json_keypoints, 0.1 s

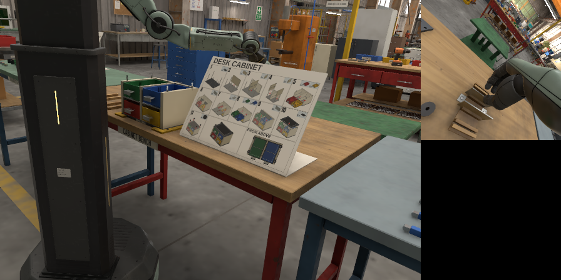R 199 -721 947, -5 -13 -99, 75 -66 5, 15, tips 20 39 149, 31 73 150, 8 73 149, -14 49 80. Base. Camera -1167 -492 1233, 94 0 -34, 2 -100 6
{"arm": {"points": [205.8, -704.8, 1065.6, 186.4, -709.3, 946.0, 212.4, -732.5, 947.8], "thumb": [19.8, 39.1, 148.9], "index": [30.6, 72.8, 149.6], "middle": [8.3, 73.3, 149.5], "ring": [-13.5, 48.6, 79.9]}, "base": [0.0, 0.0, 0.000]}

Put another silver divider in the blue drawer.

{"arm": {"points": [206.5, -704.4, 1060.2, 187.0, -708.9, 940.5, 213.1, -732.1, 942.3], "thumb": [19.9, 38.8, 149.0], "index": [30.6, 72.9, 149.1], "middle": [7.9, 73.1, 149.3], "ring": [-13.5, 48.7, 79.9]}, "base": [0.1, 0.0, -0.001]}
